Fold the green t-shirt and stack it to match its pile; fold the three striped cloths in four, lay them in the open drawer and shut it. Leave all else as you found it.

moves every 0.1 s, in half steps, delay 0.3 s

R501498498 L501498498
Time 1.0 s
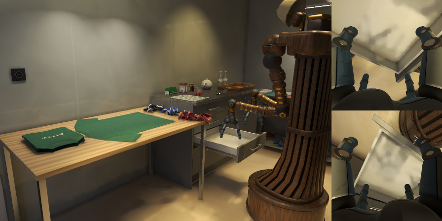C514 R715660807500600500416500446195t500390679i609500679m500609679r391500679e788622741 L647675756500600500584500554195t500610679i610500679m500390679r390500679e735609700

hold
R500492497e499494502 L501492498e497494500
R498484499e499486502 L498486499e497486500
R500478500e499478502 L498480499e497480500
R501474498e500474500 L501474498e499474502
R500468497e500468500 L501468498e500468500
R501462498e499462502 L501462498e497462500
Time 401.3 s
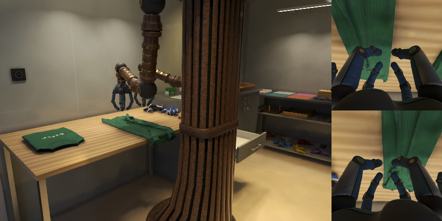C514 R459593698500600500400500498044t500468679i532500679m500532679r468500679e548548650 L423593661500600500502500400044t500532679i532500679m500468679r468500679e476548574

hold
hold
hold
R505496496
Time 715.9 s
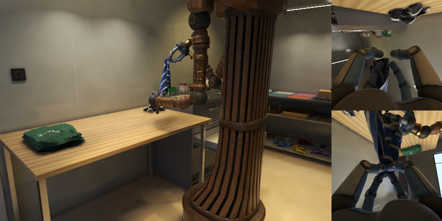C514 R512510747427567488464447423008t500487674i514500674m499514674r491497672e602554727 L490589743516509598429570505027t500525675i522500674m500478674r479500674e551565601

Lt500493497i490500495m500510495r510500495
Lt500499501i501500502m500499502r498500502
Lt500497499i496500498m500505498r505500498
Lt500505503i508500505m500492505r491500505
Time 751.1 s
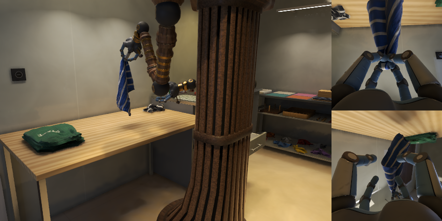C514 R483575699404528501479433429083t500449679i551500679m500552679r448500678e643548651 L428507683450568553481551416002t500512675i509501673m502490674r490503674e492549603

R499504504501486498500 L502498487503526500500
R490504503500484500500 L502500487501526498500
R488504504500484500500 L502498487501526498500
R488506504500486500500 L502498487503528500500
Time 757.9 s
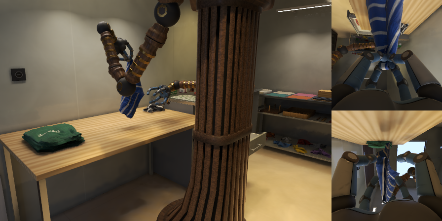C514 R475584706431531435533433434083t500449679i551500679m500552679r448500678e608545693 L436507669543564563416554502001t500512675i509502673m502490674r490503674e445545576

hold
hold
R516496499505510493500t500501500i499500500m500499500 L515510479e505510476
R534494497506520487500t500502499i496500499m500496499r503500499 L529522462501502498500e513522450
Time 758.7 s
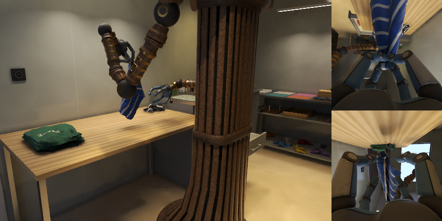C514 R479584707427537443522433429080t500450678i549500678m500550678r449500678e615546689 L440510664543564563416555502001t500512675i509502673m502490674r490503674e447547570

R540494496505524486500t500501500i498500500m500498500r501500500 L534526458e534520453
R541492495508522486500t500505499i492500498m500492498r508500498 L533526457501502498500e537520455
R540492492508522486500t500501500i499500500m500499500r500500501 L534526455e542522458
R537494492508524486500t500505499i494500498m500494498r506500499 L532526459e546520466
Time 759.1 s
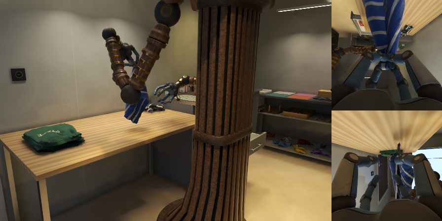C514 R488583706421548461500437423071t500454678i544500678m500545678r455500678e629547678 L448516655543563565416555503001t500512675i509502673m502490674r490503674e454553558

R527496490504522483500t500499501i505500502m500504502r497500502 L514534480e540514485
R515500486500520483500t500501500i498500500m500498500r502500500 L493544503e528510498
R508502486500522483500t500499501i504500502m500504502r497500501 L484548516
R506502487501522481500i502500501m500502501r499500501 L481548516497500500500
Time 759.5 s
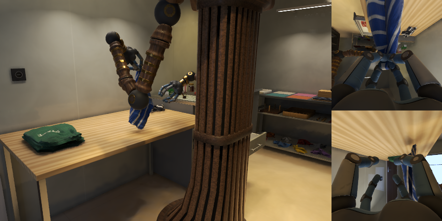C514 R497582706421558479479442421063t500458678i539500677m500540677r459500678e642543670 L455522646544562566417555504001t500512675i509502673m502490674r490503674e465558549

R509500484499520480500t500501500i498500500m500498500r503500500 L485546511
R512500484499522480500t500501500i500500501m500500501r500500501 L486546510
R510500485501522481500t500502500i496500499m500496499r504500499 L486546512499498502500
R510500485501520481500i501500500m500501500r499500500 L485546514
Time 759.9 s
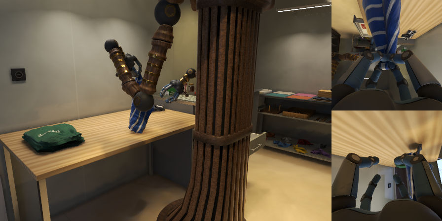C514 R499583704428569492458447427066t500457678i542500679m500542679r457500679e644544666 L451533650544562564417555504001t500512675i509502673m502490674r490503674e472560549

R509502487499522480500 L484546513498500503500
R508502486499522480500t500499500i501500500m500501500r499500500 L484546513
R506500485499522480500t500502499i495500499m500495499r505500499 L485546514
R506502485499520480500t500500501i500500501m500499500r501500500 L485546514499498502500
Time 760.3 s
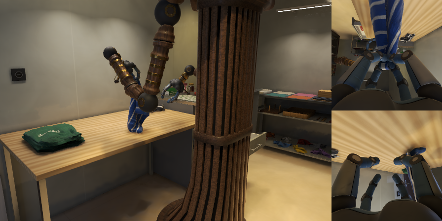C514 R502583702438578503439454435062t500459678i540500678m500540678r460500678e641547662 L448544653544563564417555503001t500512675i509502673m502490674r490503674e477562550

R503504485499518484500t500503499i496500499m500496499r504500499 L481544516
R501508488496518488500t500499501i502500501m500502501r498500501 L476540520
R498510489495516487500 L475538521499500502500
R496510488494516488500t500499501 L475540521
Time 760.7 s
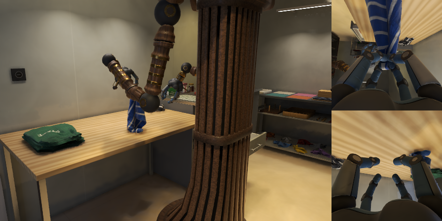C514 R504584699451586512423464447060t500460679i539500679m500539678r461500678e634551659 L444555657544564563416555503001t500512675i509502673m502491674r490503674e479562551

R496510488494516488500 L475540521499498502500
R498510486494516488500 L477538523
R498508486494516488500 L477538523e471492496
R498510489494516488500 L475540521499500502500
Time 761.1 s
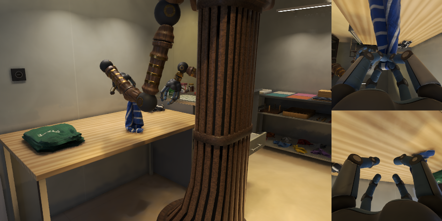C514 R503587697461591514414469460061t500459679i540500679m500540679r460500679e626555657 L438565662544565563416554502001t500512675i509502673m502491674r490503674e476561551

R495510489495516489500 L474540523
R496510488495516489500 L475540524499498502500
R498508489494516488500 L477538523
R498508489494516488500 L477538523500498503500
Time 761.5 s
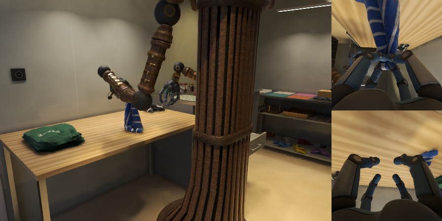C514 R503590695471595514407475472061t500459679i540500679m500540679r460500679e618558654 L432574668543566562416554502001t500512675i509502673m502491674r490503674e469560551

R498510489494518488500 L475538521
R498510489495518489500t500501500i499500500m500499500r501500500 L477540523499500502500
R498510489495516489500 L475540524
R496510488494514491500 L475538524
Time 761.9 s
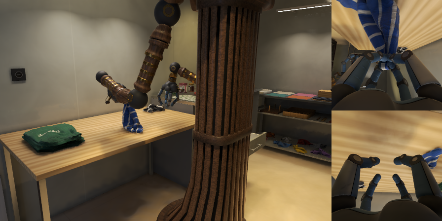C514 R503592693481597512403483485061t500459679i540500679m500540679r460500679e609561651 L427583674543566562415553501001t500512675i509502673m502491674r490503674e463558552

R492508487496510492500 L471536526500498503500
R486508482496502495500 L469536530498498503500
R482508480495500497500 L470536532
R484508481498500496500 L470536532498498503500
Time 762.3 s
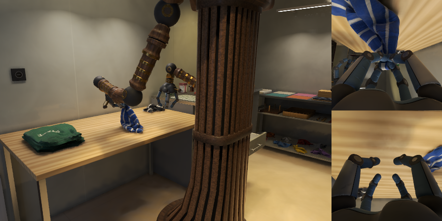C514 R502595690489599510401490498060t500460679i539500679m500540679r461500679e600563648 L420592679543567561415553501001t500512675i509502673m502491674r490503674e456555555

R484508481498500496500 L468536531
R485508480497500498500 L467536533
R484508481497500498500 L467536533498500503500
R484508481497500498500 L470536532
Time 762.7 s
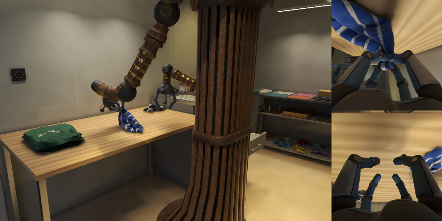C514 R498597686493599508400493499059t500460679i539500679m500539679r461500679e594564645 L413601687542568560415552500001t500512675i509502673m502491674r490503674e448550560

R484508481497500498500 L470536532
R484506481497500498500 L470536532498498503500
R484508481497500498500 L468534531
R486508482498500496500 L469532530
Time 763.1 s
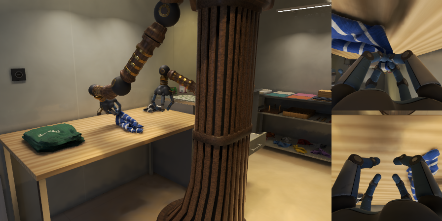C514 R494599682495600505400495499059t500460679i539500679m500539679r461500679e589564643 L405610694542569559414552500001t500512675i509502673m502491674r490503674e439543570

R491504489 L483520517
L497504505
R504498498
hold
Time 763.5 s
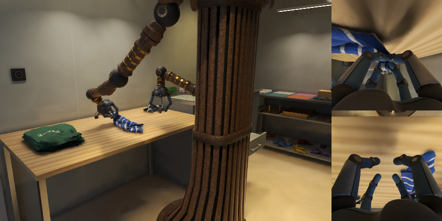C514 R490600678498600503400498499059t500460679i539500679m500539679r461500679e584564640 L398618701541570559414551499001t500512675i509502673m502491674r490503674e434533584

L504496498499500502500
hold
R503500502
R504500505
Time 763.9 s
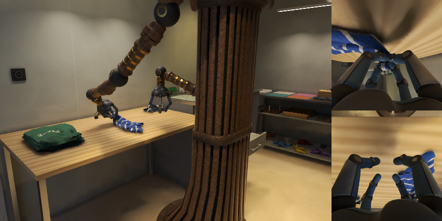C514 R490600678498600503400498499059t500460679i539500679m500539679r461500679e584564640 L398618702540570559414550499001t500512675i509502673m502491674r490503674e433532585

hold
hold
R481504499
R460510498498500499500
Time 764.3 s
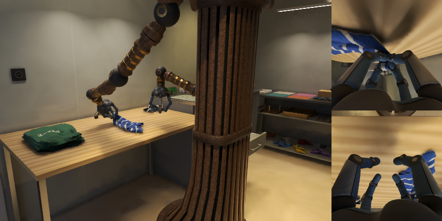C514 R490601679498600503400498499059t500460679i539500679m500539679r461500679e584564640 L398618702540571558413550498001t500512675i509502673m502491674r490503674e433532585

R452510495
R453508496
R455508498
R454508499500500500500e438488470
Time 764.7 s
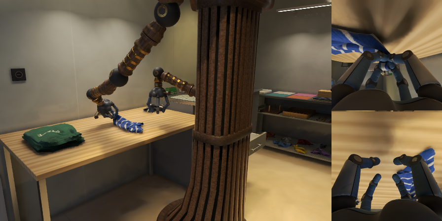C514 R484602678498600502400498499059t500460679i539500679m500539679r461500679e578564637 L398618702540571558413550498001t500512675i509502673m502491674r490503674e433532585

R454510499e436486469
R453510496
R455508498
R455508498500500500500
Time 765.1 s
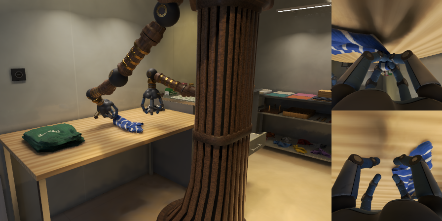C514 R473605678499600501400499499059t500460679i539500679m500539679r461500679e565562632 L398618702540571558413550498001t500512675i509502673m502491674r490503674e433532585

R454510499
R454508499
R455508498
R455508498500500500500
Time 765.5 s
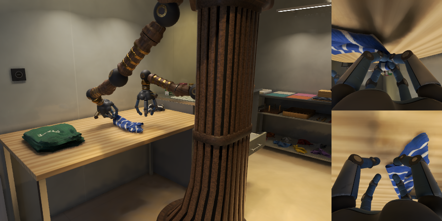C514 R462607677500600501400500499059t500460679i539500679m500539679r461500679e553559627 L398618702540571558413550498001t500512675i509502673m502491674r490503674e433532585

R457510499
R458508500
R477504498
hold
